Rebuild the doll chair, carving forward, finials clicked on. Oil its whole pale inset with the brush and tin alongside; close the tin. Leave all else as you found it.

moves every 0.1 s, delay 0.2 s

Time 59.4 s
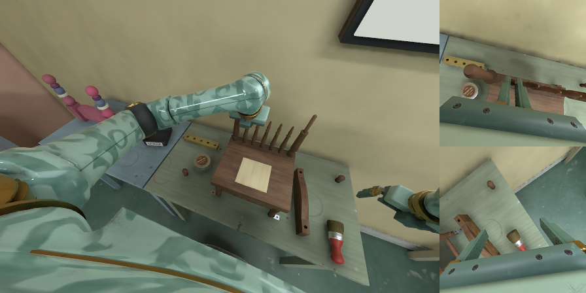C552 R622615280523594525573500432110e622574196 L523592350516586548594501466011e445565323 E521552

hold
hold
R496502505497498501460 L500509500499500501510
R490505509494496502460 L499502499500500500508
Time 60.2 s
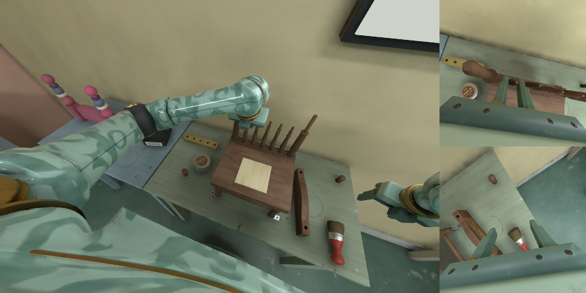C552 R617617284519597517577496437056e620577206 L522591348517586549594501466019e444564323 E521552

R472506521487490506500 L484489472498502501500
R472505521487490506500 L477496467497504502500e483492502
R472505520487490507500 L468505472494507504500e472501498
R472506519488491508500 L461514481492510505500
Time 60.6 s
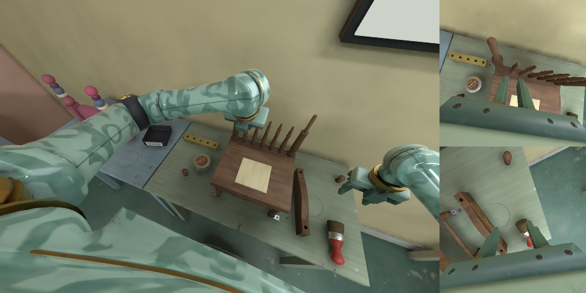C552 R605621292510600499586491450056e616579226 L517585338518586547593501464019e438559324 E521552

R472509518488491508500 L459519489491512504500
R473511517488491508500e483496537 L462519492491511503500
R475513514489491508500e482497533 L470515494493509503500
R478514511490492508500 L479510495496506502500
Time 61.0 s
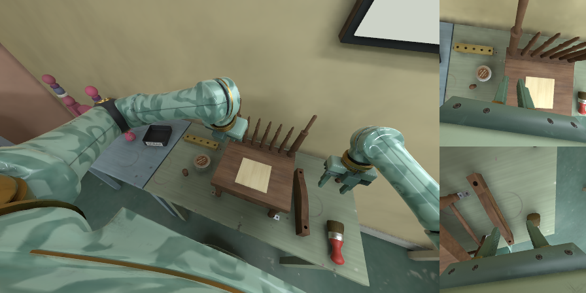C552 R593624301499598481593494464056e609578243 L502592330519592535587501451019e421564320 E521552

R484515506493494506500 L489505496498503501500
R489516501496496504500
R494516497
R498514496
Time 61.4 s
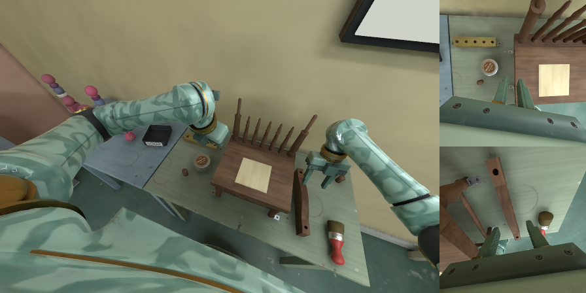C552 R585630304492594467597499475056e602579251 L494595328519594529583500444019e415565317 E521552

R499509497
hold
R500500500500500500500
hold
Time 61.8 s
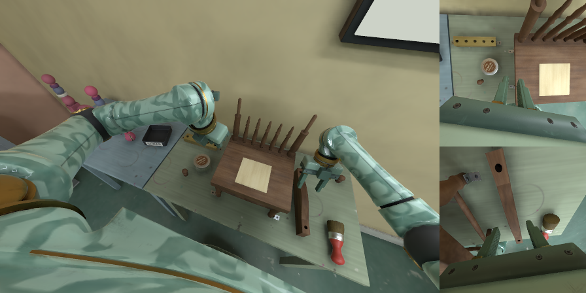C552 R584635303492594467597500475056e600582250 L494595329519594529583500444019e415565317 E521552

hold
R500499499
hold
hold
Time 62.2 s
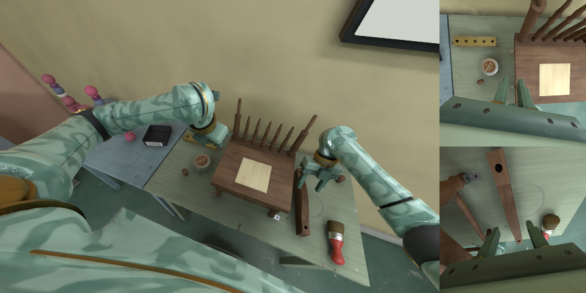C552 R584635303491594467597500475056e600582250 L494595329519594529583500444019e415565317 E521552

R499508498
R499517495500501500500
R498522493
R498524492
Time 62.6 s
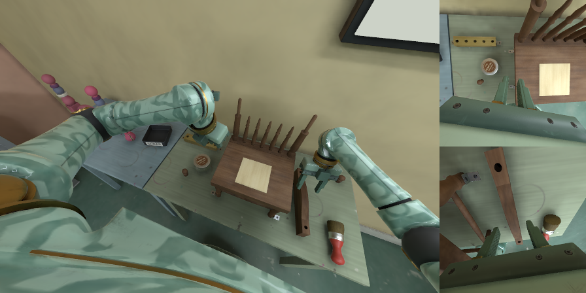C552 R584639302491594466597500475056e599584249 L494595329519594529583500444019e415565317 E521552

R497525491
R497524491
R498522492
R498518493
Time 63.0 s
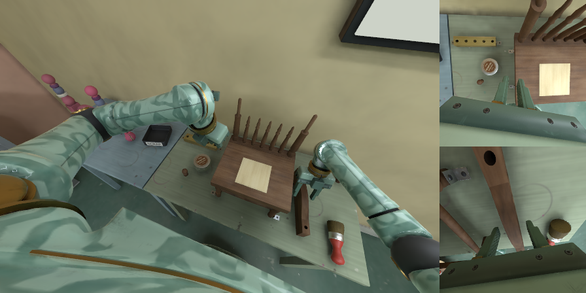C552 R583649299491594466597500475056e596589246 L494595329519594529583500444019e415565317 E521552

R499510495
R500503498
hold
hold
